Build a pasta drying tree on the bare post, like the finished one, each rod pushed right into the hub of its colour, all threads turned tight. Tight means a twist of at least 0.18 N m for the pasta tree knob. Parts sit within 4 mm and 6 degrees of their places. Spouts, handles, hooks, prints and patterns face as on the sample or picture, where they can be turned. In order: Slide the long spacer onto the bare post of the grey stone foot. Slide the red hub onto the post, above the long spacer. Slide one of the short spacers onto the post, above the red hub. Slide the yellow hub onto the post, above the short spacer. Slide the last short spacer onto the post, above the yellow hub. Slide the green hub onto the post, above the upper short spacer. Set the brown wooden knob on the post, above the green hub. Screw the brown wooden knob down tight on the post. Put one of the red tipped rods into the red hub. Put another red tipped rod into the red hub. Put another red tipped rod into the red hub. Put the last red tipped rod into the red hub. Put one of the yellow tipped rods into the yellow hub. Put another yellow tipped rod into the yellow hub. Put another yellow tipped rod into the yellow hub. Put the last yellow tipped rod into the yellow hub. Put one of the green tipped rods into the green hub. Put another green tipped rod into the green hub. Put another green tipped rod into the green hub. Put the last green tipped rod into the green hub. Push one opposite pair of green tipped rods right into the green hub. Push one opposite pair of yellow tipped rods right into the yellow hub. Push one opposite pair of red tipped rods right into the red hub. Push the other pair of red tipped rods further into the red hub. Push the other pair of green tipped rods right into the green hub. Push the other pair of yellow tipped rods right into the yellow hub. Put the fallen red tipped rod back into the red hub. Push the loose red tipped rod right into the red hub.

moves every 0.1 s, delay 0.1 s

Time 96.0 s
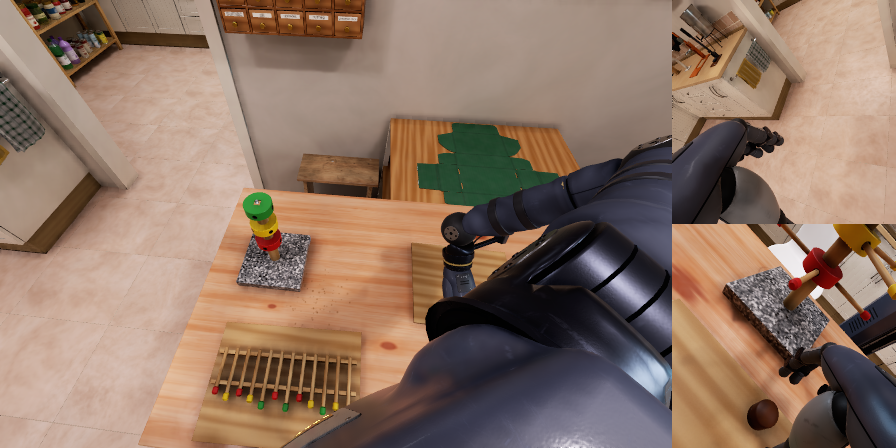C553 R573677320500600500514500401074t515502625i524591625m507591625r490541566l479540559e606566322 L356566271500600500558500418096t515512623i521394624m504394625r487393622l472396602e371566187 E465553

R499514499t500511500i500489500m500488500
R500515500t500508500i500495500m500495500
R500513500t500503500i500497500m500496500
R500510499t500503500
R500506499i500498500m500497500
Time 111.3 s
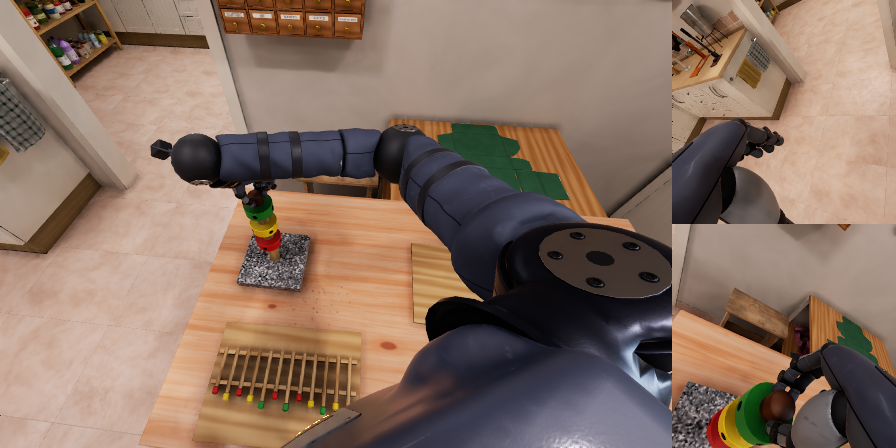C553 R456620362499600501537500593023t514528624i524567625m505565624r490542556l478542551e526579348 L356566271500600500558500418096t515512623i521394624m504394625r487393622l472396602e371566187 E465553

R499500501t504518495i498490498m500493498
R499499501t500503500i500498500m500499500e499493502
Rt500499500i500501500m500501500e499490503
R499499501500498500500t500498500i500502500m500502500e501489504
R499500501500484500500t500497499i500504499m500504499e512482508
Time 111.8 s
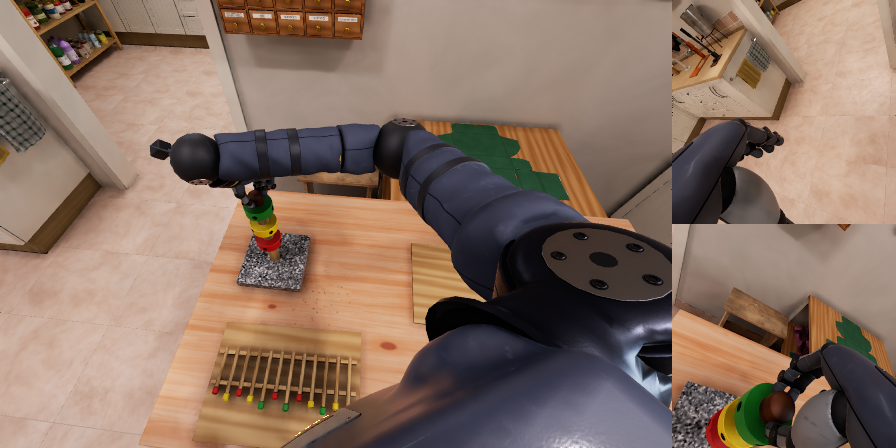C553 R455620362500600500536500593026t513526624i524568626m505566625r490542556l478542551e526577348 L356566271500600500558500418096t515512623i521394624m504394625r487393622l472396602e371566187 E465553

R500501501500469500500t501494500i500505500m500506500r500499501l500499501
R501501501499458500500i500503500m501506500r500497503e537486508
R501501500499452500500t501497500m501503500r500499506l501498505
R501500500500449500500t501500500m501500500r500499505l500499504
R501500499500449500500l501499506
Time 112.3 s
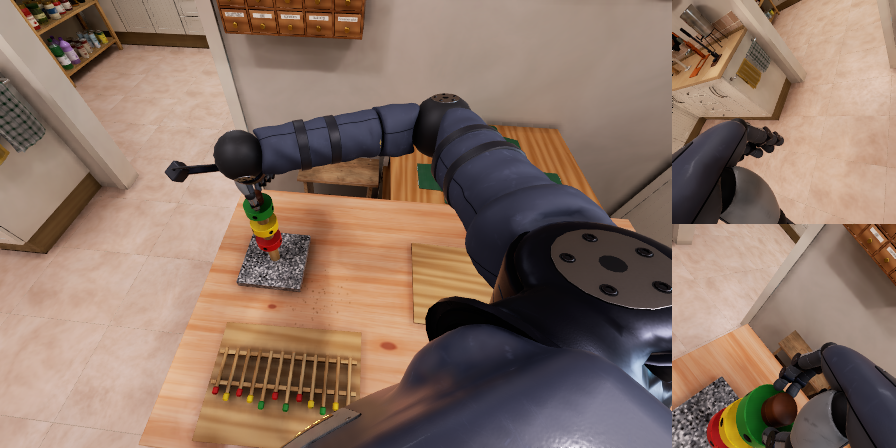C553 R455621362500600499468501595038t514520624i524573625m506573625r490540560l478540554e541569352 L356566271500600500558500418096t515512623i521394624m504394625r487393622l472396602e371566187 E465553

R500499499500450501500r500500502
R499499500500452501500r500500502l501499503
R500499501500457501500r500500502e515480501
R500499501499462501500r500500502l500500501e506471503
R500499501499465501500e501479502
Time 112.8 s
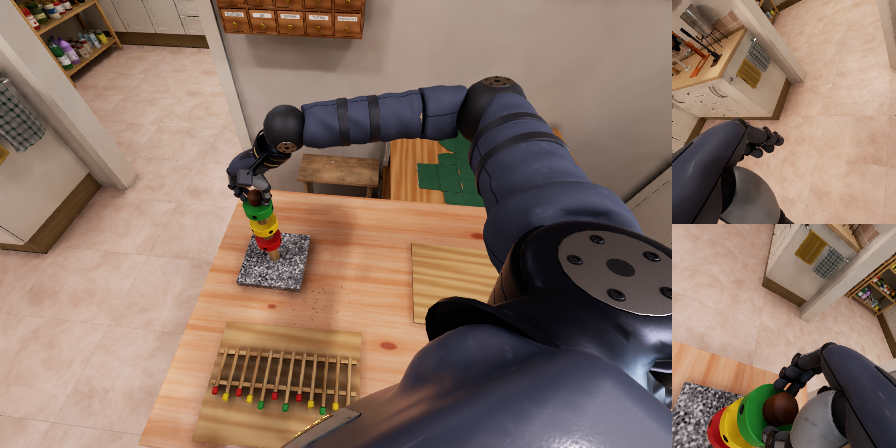C553 R455620362501600500406501535037t515521624i524573625m506572625r491540564l479539559e557563352 L356566271500600500558500418096t515512623i521394624m504394625r487393622l472396602e371566187 E465553

R500499501500465501500r500500502
R500500500500465501500
R500500500500464500500
R500500500500460500500
R499500499500455500500
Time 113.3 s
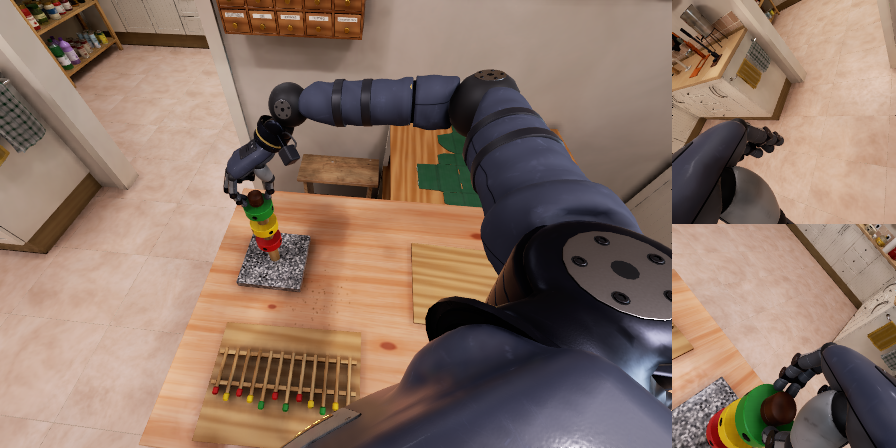C553 R455621362500600500405500469037t515521624i524573625m506572625r491540566l479539559e554561352 L356566271500600500558500418096t515512623i521394624m504394625r487393622l472396602e371566187 E465553

R499500499500451500500e459505501
R500500499500450500500
R500499500501449500500
R500500500501449500500
R500500500501449500500e446494489
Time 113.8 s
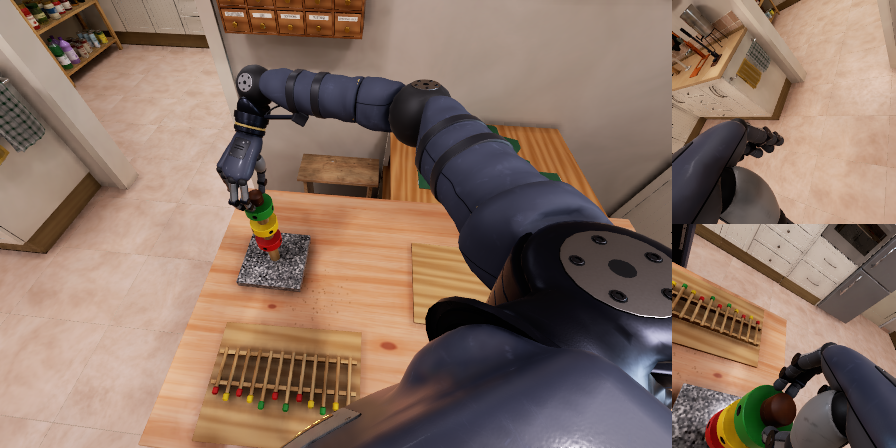C553 R455620361500600500459500409036t515521624i524573625m506572625r491540566l479539559e532564352 L356566271500600500558500418096t515512623i521394624m504394625r487393622l472396602e371566187 E465553

R501500500501450499500
R501499501501454499500
R501500501501460499500
R501500501501475499500
hold
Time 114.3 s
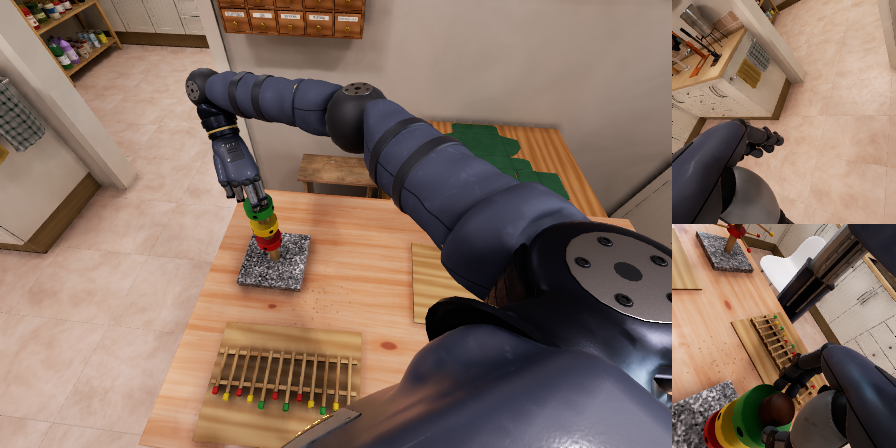C553 R455620361500600499548499413036t515521624i524573625m506572625r491540566l479539559e508562346 L356566271500600500558500418096t515512623i521394624m504394625r487393622l472396602e371566187 E465553

R501500501
hold
Rt500503500i500497500m500498500
R499500500501500500500t500511500i500488500m500489500
R499499501t500511500
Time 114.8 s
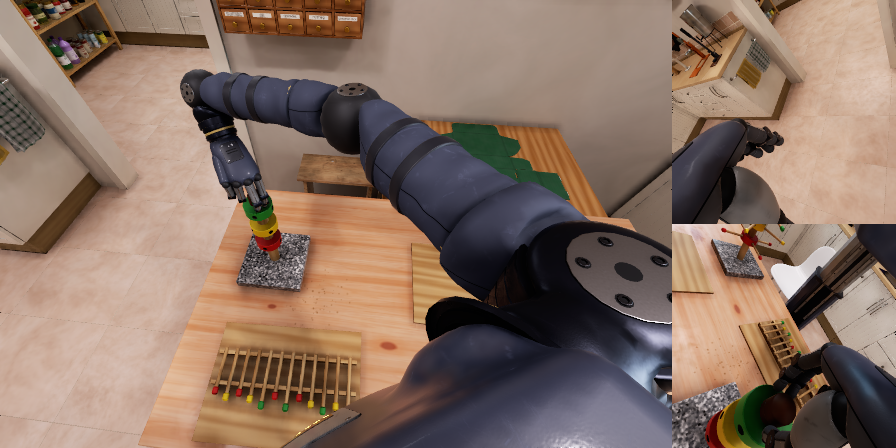C553 R455620362500600500551500414033t515522624i524571625m506571625r491540566l479539559e506561345 L356566271500600500558500418096t515512623i521394624m504394625r487393622l472396602e371566187 E465553

Rt500502500i500500499m500501500
R500500501501502501500t501512497i499497498m500499498r499501498l500500498
R500501501500514501500t502523492i498491496m499493496r500500497e509497505
R501500500500529500500t503527490i498486496m499488495r500500497l501500497
R501500500500541500500r500500497
